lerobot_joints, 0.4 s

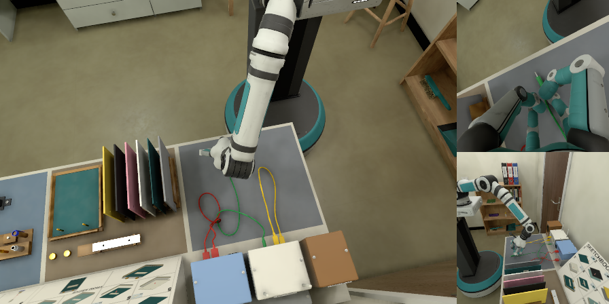R joints 33 69 67 -24 72 -29, 467 -375 53, -57 -10 -82, 81 13 -57, 25, tips 0 21 118, 26 -8 108, 12 16 147, -12 16 147, -26 -8 108. Torso joints 733. Base. Camera 867 -400 927, -40 4 -91, 19 98 -4
{"j1.pos": 32.6, "j2.pos": 69.4, "j3.pos": 67.2, "j4.pos": -23.9, "j5.pos": 72.2, "j6.pos": -28.8, "grip.pos": 16, "thumb_x.pos": 0.0, "thumb_y.pos": 21.2, "thumb_z.pos": 118.0, "index_x.pos": 25.6, "index_y.pos": -8.3, "index_z.pos": 108.2, "middle_x.pos": 12.1, "middle_y.pos": 16.1, "middle_z.pos": 146.7, "ring_x.pos": -11.8, "ring_y.pos": 16.4, "ring_z.pos": 146.6, "little_x.pos": -26.0, "little_y.pos": -8.0, "little_z.pos": 108.1, "t1.pos": 733.1, "forward.pos": 0.0, "left.pos": 0.0, "turn_left.pos": 0.0}

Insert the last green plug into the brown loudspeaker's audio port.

{"j1.pos": 32.7, "j2.pos": 72.0, "j3.pos": 65.6, "j4.pos": -23.0, "j5.pos": 71.9, "j6.pos": -27.2, "grip.pos": 15, "thumb_x.pos": 0.0, "thumb_y.pos": 21.1, "thumb_z.pos": 117.5, "index_x.pos": 25.8, "index_y.pos": -8.2, "index_z.pos": 108.6, "middle_x.pos": 12.1, "middle_y.pos": 15.9, "middle_z.pos": 146.5, "ring_x.pos": -11.8, "ring_y.pos": 16.8, "ring_z.pos": 146.3, "little_x.pos": -26.1, "little_y.pos": -8.0, "little_z.pos": 108.0, "t1.pos": 733.1, "forward.pos": 0.0, "left.pos": 0.0, "turn_left.pos": 0.0}
